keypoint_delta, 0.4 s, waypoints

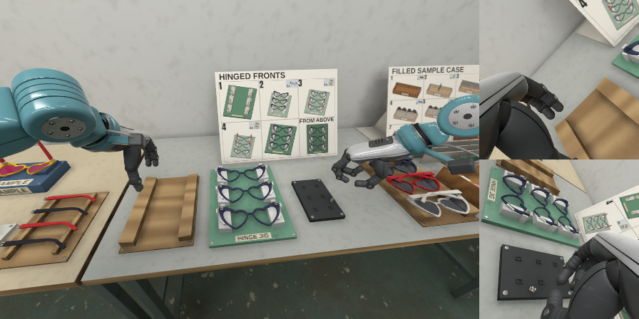R 269 317 326, -6 100 -2, -87 -4 49, 3, tips 18 34 106, 18 60 108, 6 44 74. L -218 281 328, 0 100 -1, 4 -1 -100, 71, tips 15 -4 124, 21 -90 126, 4 -90 126. Base. Camera 393, 0 60 80, 100 0 0

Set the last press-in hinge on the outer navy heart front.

R475495505507500506515502501t500500500i500499500m500500500 L500499500500500496500500505t500500500i500500500m500500500 B500500500
